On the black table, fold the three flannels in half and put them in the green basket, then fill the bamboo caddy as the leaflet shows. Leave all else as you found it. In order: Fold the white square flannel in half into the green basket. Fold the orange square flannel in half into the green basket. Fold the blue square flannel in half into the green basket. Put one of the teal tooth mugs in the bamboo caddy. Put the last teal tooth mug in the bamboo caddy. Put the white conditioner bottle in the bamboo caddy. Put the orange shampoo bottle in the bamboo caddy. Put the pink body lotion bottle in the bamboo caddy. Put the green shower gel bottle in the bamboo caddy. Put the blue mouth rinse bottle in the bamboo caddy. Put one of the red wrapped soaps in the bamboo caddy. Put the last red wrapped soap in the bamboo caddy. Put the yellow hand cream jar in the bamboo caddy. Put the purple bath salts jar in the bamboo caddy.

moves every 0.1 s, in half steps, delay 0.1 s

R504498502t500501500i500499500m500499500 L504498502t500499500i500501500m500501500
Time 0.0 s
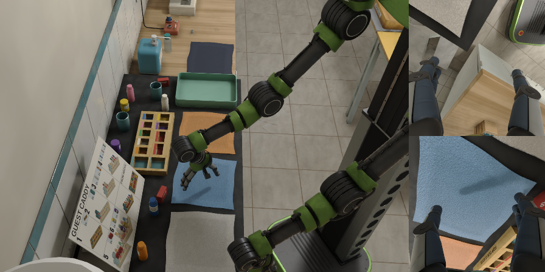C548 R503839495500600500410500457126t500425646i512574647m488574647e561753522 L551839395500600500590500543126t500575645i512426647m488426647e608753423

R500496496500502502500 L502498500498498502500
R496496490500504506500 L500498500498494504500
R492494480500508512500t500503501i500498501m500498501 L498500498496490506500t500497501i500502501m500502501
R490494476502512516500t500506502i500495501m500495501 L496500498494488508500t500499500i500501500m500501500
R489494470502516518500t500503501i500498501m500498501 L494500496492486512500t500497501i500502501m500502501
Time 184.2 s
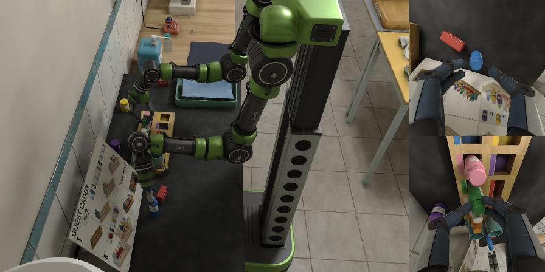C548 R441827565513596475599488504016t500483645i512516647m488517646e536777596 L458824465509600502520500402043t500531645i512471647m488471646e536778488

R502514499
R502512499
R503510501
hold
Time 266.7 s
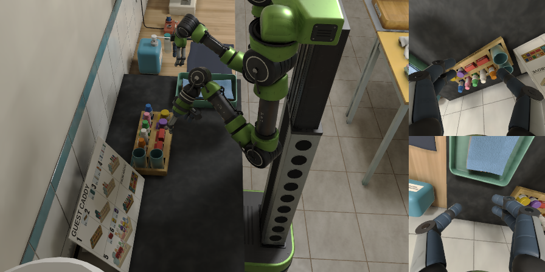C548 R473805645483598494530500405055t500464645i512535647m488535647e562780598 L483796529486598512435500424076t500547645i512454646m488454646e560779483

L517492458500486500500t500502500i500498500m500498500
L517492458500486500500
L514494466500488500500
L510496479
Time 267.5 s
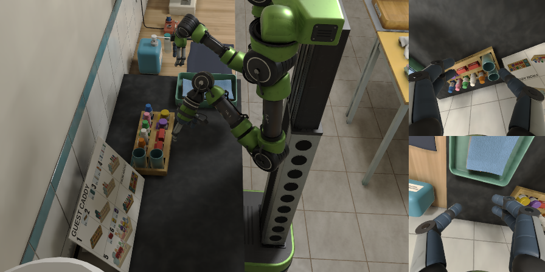C548 R473805645483598494530500405055t500464645i512535647m488535647e562780598 L486795520485598511443500418079t500549645i512453646m488453646e564778480

hold
hold
hold
hold
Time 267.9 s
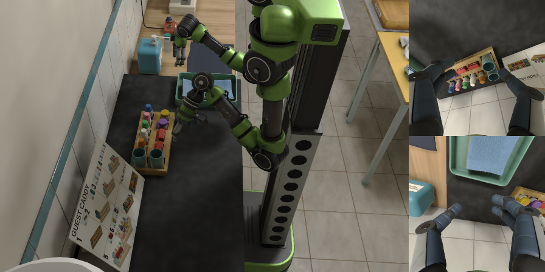C548 R473805645483598494530500405055t500464645i512535647m488535647e562780598 L486795520485598510443500418079t500549645i512453646m488453646e564779480

hold
hold
hold
hold
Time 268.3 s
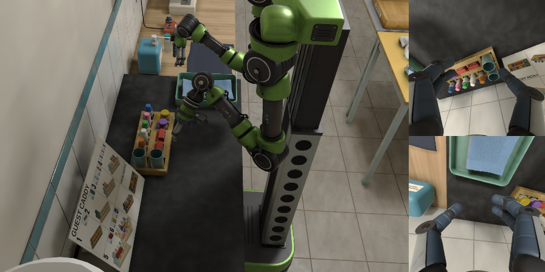C548 R473805645483598494530500405055t500464645i512535647m488535647e562780598 L486795520485598510443500418079t500549645i512453646m488453646e564779480

done
